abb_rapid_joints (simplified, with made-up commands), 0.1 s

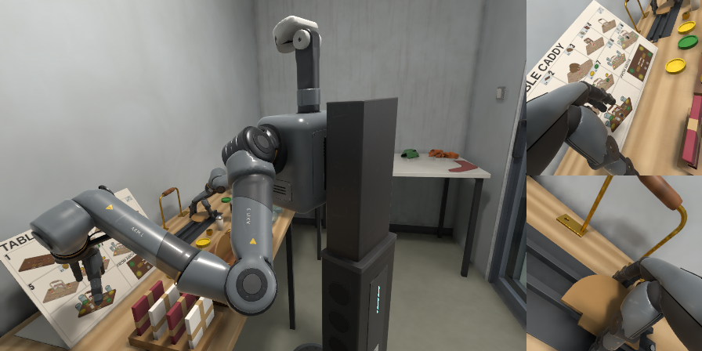R joints 58 21 -71 64 44 -42 36, 688 27 24, 0 0 -100, 87 49 0, 96, tips 17 -11 123, 29 104 124, 6 104 125, -18 103 121. L joints -34 27 56 128 74 -89 -32, 256 550 159, 0 -1 -100, -99 17 0, 96, tips 17 13 122, 29 -106 123, 6 -107 125, -18 -107 121. Torso joints 685. Base. Camera -410 613 545, 71 -65 -27, -69 -72 -6
T_ROB_R: MoveAbsJ [58.2,21.3,-71.3,64.0,43.7,-42.5,36.1], v10, fine, tool0;
T_ROB_R: g_MoveTo 96.0;
T_ROB_R: Set_thumb [16.8,-10.8,122.5];
T_ROB_R: Set_index [28.9,104.2,124.1];
T_ROB_R: Set_middle [5.6,104.3,124.8];
T_ROB_R: Set_ring [-17.7,103.2,120.7];
T_ROB_L: MoveAbsJ [-34.5,27.4,56.0,127.8,74.0,-88.8,-32.0], v10, fine, tool0;
T_ROB_L: g_MoveTo 96.0;
T_ROB_L: Set_thumb [17.1,13.2,121.8];
T_ROB_L: Set_index [29.1,-106.2,123.0];
T_ROB_L: Set_middle [5.6,-107.0,124.6];
T_ROB_L: Set_ring [-18.0,-106.8,121.1];
Set_torso [684.5];
Set_base [0.0,0.0,0.0];

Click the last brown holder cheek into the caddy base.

T_ROB_R: g_MoveTo 88.0;
T_ROB_R: Set_thumb [16.8,-4.8,123.5];
T_ROB_R: Set_index [28.9,99.2,125.1];
T_ROB_R: Set_middle [5.6,99.3,124.8];
T_ROB_R: Set_ring [-16.7,97.2,120.7];
T_ROB_L: Set_thumb [17.2,13.9,121.4];
T_ROB_L: Set_index [29.1,-105.7,123.2];
T_ROB_L: Set_middle [5.6,-107.4,124.5];
T_ROB_L: Set_ring [-17.8,-107.0,121.1];
